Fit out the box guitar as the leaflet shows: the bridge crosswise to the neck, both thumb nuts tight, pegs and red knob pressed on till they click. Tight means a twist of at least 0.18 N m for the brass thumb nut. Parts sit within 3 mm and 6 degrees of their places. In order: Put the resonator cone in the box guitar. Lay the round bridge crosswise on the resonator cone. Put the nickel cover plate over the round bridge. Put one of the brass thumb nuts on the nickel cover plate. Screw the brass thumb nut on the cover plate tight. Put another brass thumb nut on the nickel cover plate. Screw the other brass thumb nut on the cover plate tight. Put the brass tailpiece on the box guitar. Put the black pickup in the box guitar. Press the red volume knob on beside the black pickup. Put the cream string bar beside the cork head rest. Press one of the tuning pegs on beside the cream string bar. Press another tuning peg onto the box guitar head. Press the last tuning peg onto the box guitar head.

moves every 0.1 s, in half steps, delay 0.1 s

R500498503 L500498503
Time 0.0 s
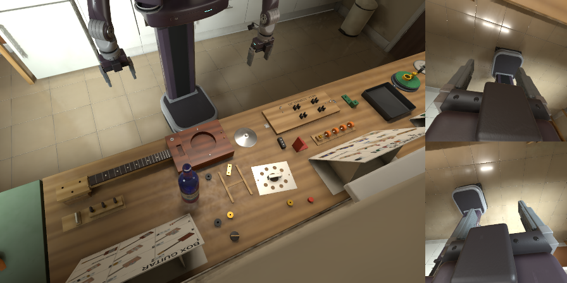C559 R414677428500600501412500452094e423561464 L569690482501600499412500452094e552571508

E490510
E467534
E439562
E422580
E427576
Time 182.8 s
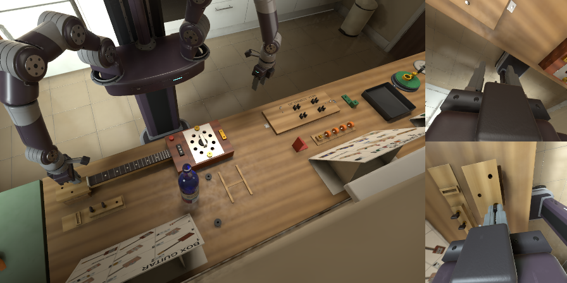C559 R377717331499600500460500592007e386598363 L566692441500600500428500431046e530576450

hold
hold
R499500502500502500525
hold
hold
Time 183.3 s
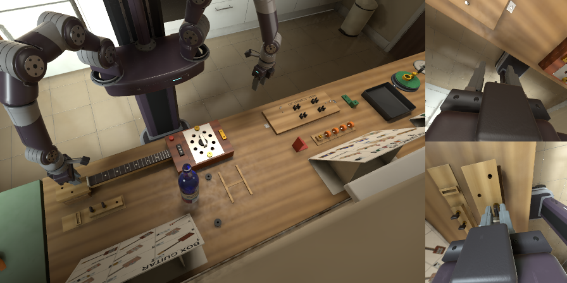C559 R377717331499600500461500592031e386598363 L566692441500600500428501431046e530576450

hold
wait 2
R505474498
R512454492499494497500
R527458478501468498500
R543476467500436500500
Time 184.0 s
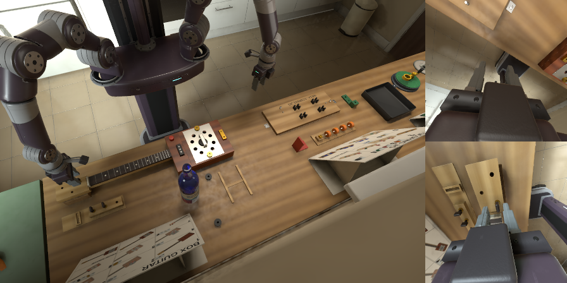C559 R378713330500600500459500591032e388595364 L565692441500600501428501431046e530576450

R550490459500412500500
R552494458500400500500
R553496456500396500500
R555500457501394498500
R552502460499398497500
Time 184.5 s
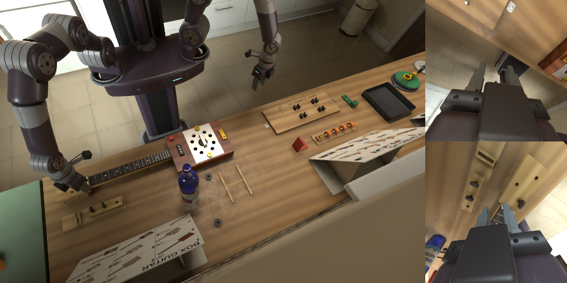C559 R391709319500600501407499538032e396596361 L565692441500600501428501431046e530576450

R549504461498404499500
R541506466498424499500
R536512473500442500500
R524518481498468499500
R512520490498490499500
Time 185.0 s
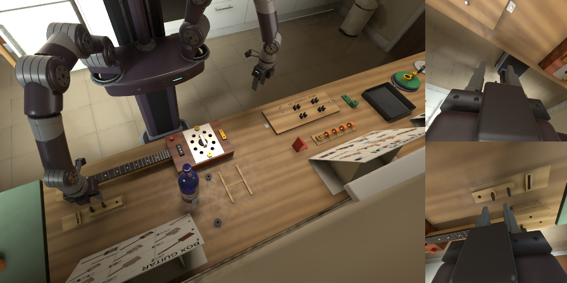C559 R403711310500600501407500463032e403602356 L566692441500600500428501431046e530576450

R505516498
R500508500
hold
hold
hold
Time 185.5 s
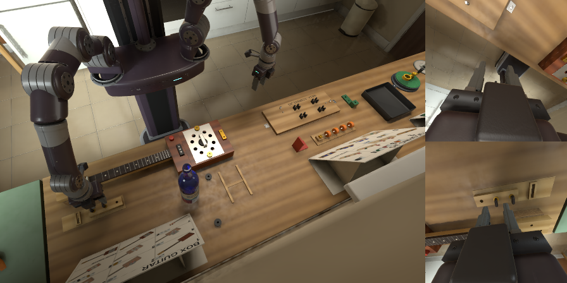C559 R404715308500600501409500459032e404605354 L565692441500600500428501431046e530576450

R499524504
R498548506
R498554506
R499540502
R499520502
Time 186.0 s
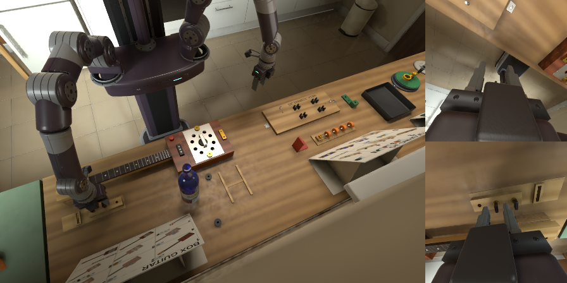C559 R404724309500600501409501459032e404611352 L566692441500600501428501431046e530576450

hold
hold
hold
R500498500500502500468
hold
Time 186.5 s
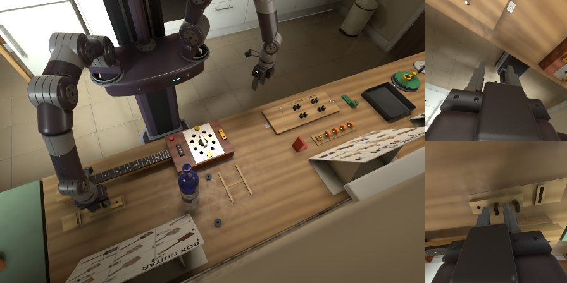C559 R404725309500600501409500459032e404613351 L566692441500600500428501431046e530576450

hold
hold
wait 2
R497472501
R497444503498502499500
R492424505498524499500
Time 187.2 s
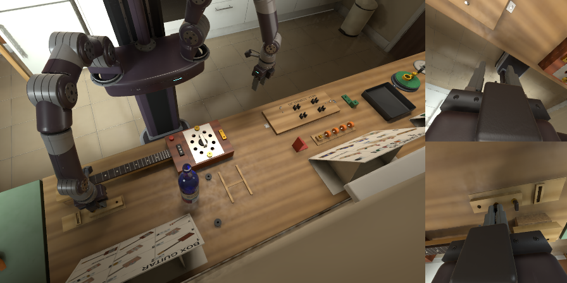C559 R404722308500600500408500460007e404611352 L565692441500600501428501431046e530576450

R484420509500550500500
R463424514502578501500
R443436521502598501500
R424458527503610499500
R414476529501614498500
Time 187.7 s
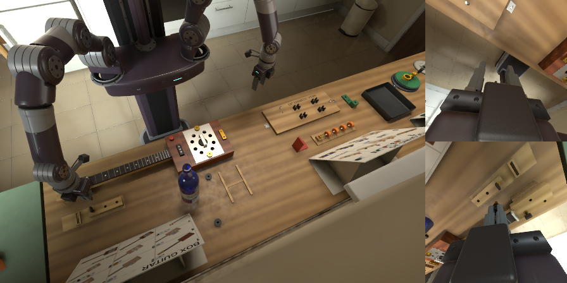C559 R395704312500600499402500520007e400596359 L566692441500600501428500431046e530576450

R413494531500610500500
R418504529502602501500
R428514526502580501500
R441520520499558502500
R463524514499532502500
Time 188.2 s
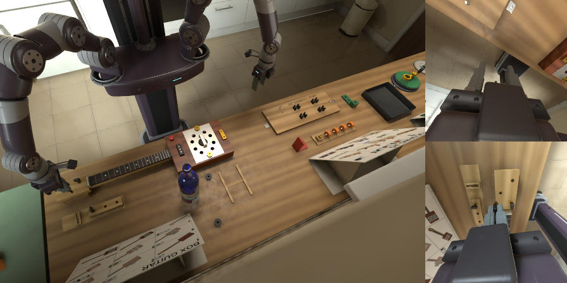C559 R375705318500600500451500587007e388594363 L565692441500600500428500431046e530576450

R482524508
R494518504
R499508502
R499502502
hold
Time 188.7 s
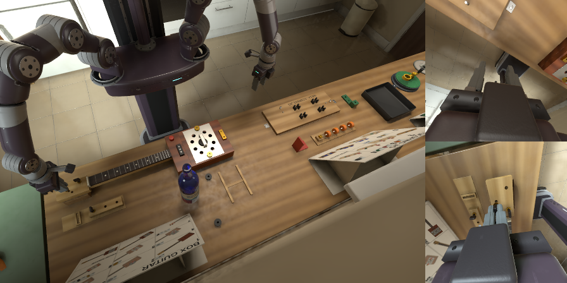C559 R372709320499600500460500591007e385597362 L565692441500600501428501431046e530576450

hold
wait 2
R501500503
R506502502
R507506503
R505508504
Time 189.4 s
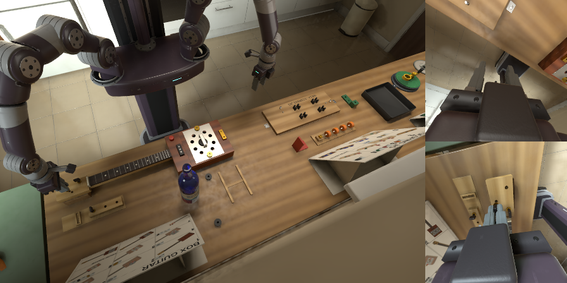C559 R372710320499600500459500591007e385597362 L565692441500600501428501431046e530576450

R501508503
R499508502
R499508502
R499510502
R499510502
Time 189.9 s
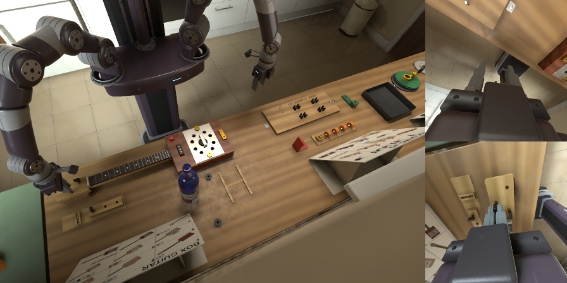C559 R373713320499600500459500591007e385599361 L565692441500600501428501431046e530576450

R499508502
R499508502
R499510502
R499512502
hold
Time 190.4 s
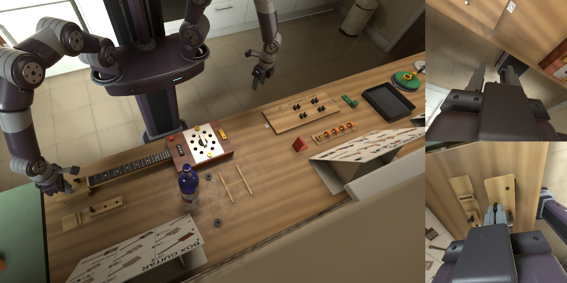C559 R373715320499600500459500591007e385601360 L566692441500600500428500431046e530576450

R499504502
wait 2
R499512502
R499518502
R499522502
R499524502
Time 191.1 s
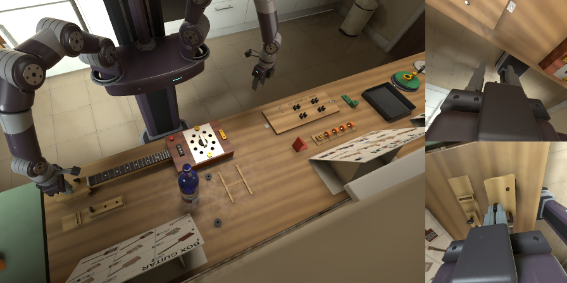C559 R373716320499600500459500591007e385602359 L566692441500600500428500431046e530576450

R499518502
R499516502
R499510502
R499502502
hold
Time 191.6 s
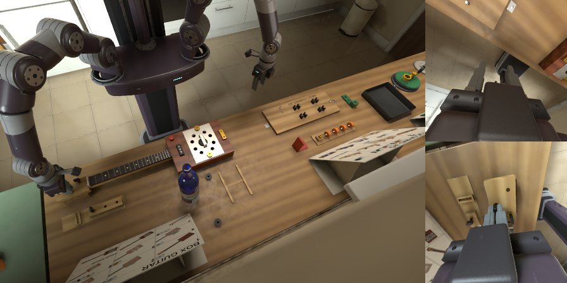C559 R373717320499600500459500591007e385603359 L566692441500600500428500431046e530576450

R499500502
hold
hold
R499500502500500500525
hold
hold
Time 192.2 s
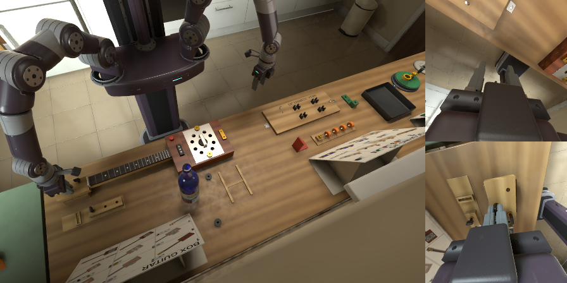C559 R373717320499600500459500591021e385603359 L565692441500600500428501431046e530576450

hold
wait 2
R504476500
R508454495500496500500
R521458484500468500500
R533478476500436500500
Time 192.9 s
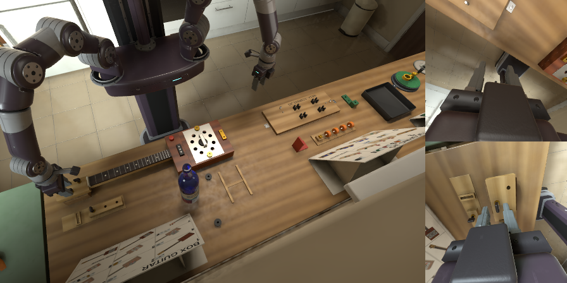C559 R374713319499600500459500591032e386599360 L565692441500600501428501431046e530576450

R541490471500412500500
R543494467500402500500
R542498469501396498500
R542500469501398498500
R541502471500402500500
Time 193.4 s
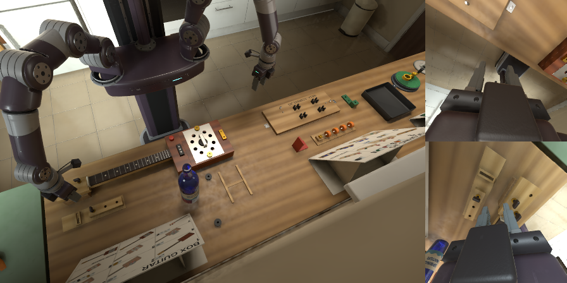C559 R383710312500600500407500537032e392600358 L566692441500600501428501431046e530576450

R539504472498408499500
R533508476498422499500
R527512480498440499500
R516516487500468500500
R508520495500490500500
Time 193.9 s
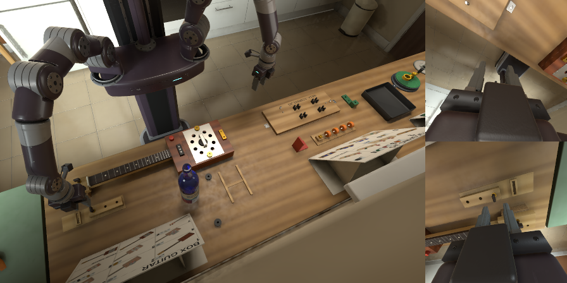C559 R393712304500600500407500464032e397605354 L566692441500600500428501431046e530576450

R503516499
R500506500
R499500502
hold
hold
hold
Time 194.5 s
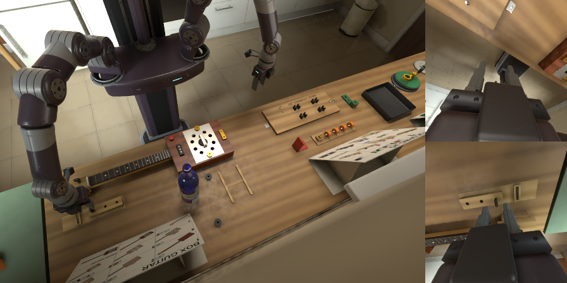C559 R394715303500600500408500460032e398608352 L565692441500600500428501431046e530576450

R499524504
R500548506498498499500
R500552504
R499540504
R499522502
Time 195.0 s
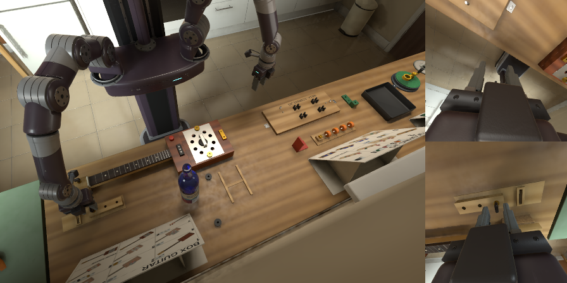C559 R394724304500600500409500459032e397613351 L565692441500600501428501431046e530576450

R499506502
hold
hold
R499498502499500502468
hold
hold
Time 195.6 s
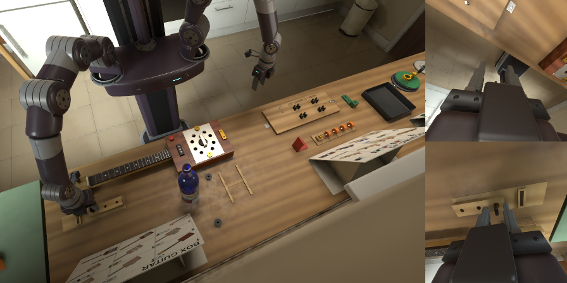C559 R394726304500600500409500459024e398615350 L565692441500600500428501431046e530576450

hold
hold
hold
R499476502
R499452502500502500500
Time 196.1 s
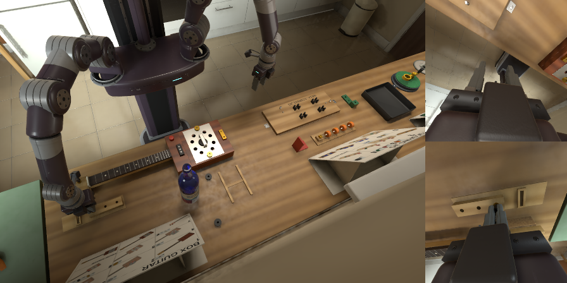C559 R394725304500600500409500459007e398615350 L565692441500600501428501431046e530576450

R494432504501514498500
R488426510501530498500
R474426518501556498500
R458434527503582499500
R442450536503596499500
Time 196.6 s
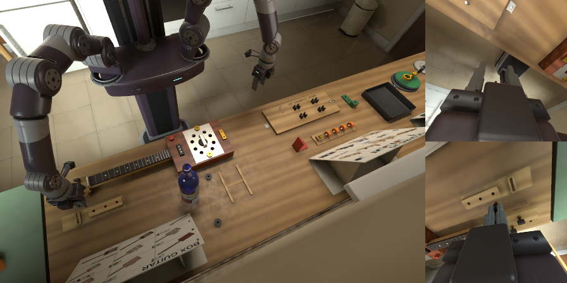C559 R390708306500600499401500487007e396603355 L566692441500600501428501431046e530576450

R431468542503600499500
R425484544503598499500
R423496546502598501500
R427504545500594500500
R433508541500584500500
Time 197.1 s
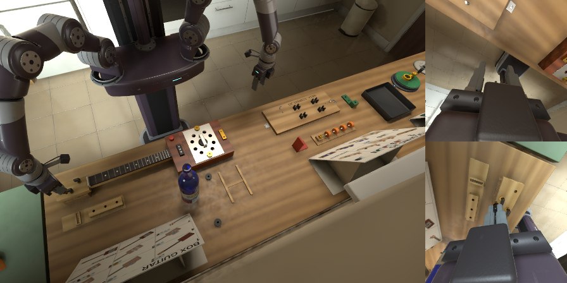C559 R372703317500600500427500569007e387594362 L565692441500600500428501431046e530576450

R444514534500560500500
R455522528502538501500
R472524517502518501500
R486522508
R497514503499500502500
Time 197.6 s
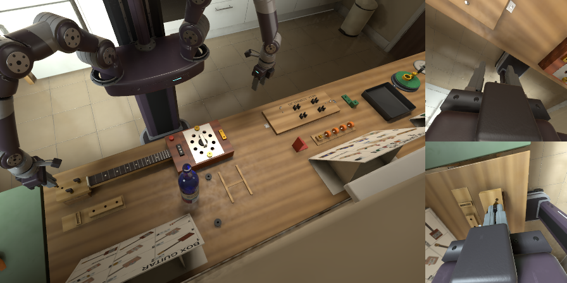C559 R361708323501600500460500592007e379596365 L565692441500600500428501431046e530576450

R499508502
hold
hold
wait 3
R503500503
R505502504
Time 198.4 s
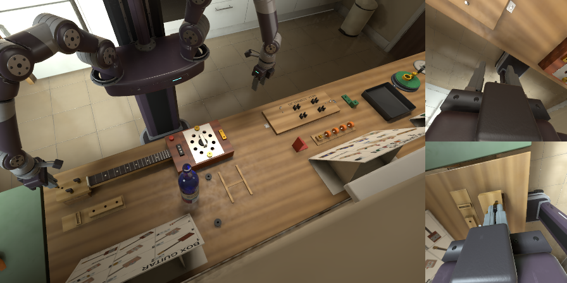C559 R361709323500600500460500592007e378598364 L565692441500600501428501431046e530576450

R506504507
R506506507
R505508504
R501510503
R499510502
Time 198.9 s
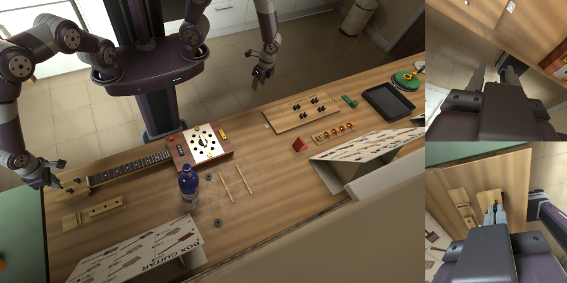C559 R362711324500600500460500592007e379598364 L565692441500600500428501431046e530576450

R499508502
R499508502
R499508502
R499508502
R499510502
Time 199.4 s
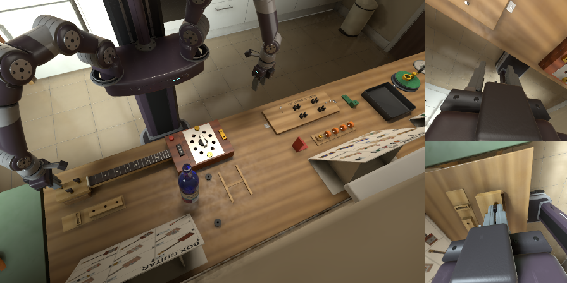C559 R362714324500600500460500592007e378600363 L565692441500600500428501431046e530576450

R499512502
R499512502
hold
hold
R500510500
R500518500
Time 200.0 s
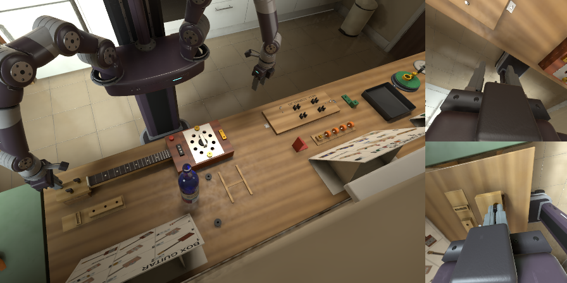C559 R362715324500600500460500592007e378601362 L566692441500600500428500431046e530576450

R499522502
R499524502
hold
hold
R499508502
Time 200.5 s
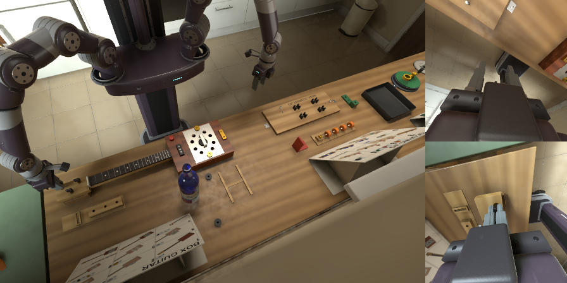C559 R362717324500600499460500592007e378603362 L566692441500600500428500431046e530576450

R499502502
R499500502
hold
hold
R499500502500500500525
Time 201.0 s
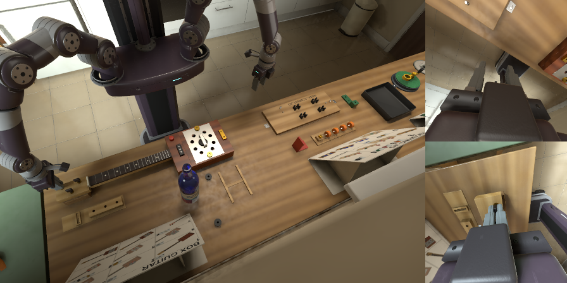C559 R362717324500600500460500592007e378602362 L565692441500600501428501431046e530576450

hold
hold
hold
L499500502
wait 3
R501476503
